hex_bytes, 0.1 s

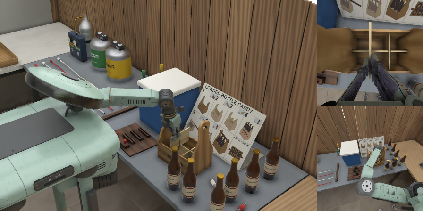R 83 1104 1507, 20 96 19, 69 0 -73, 4. Base. Camera 1261, 0 53 85, 100 0 0

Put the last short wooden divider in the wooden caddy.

7E1801872800800800FFF800800800
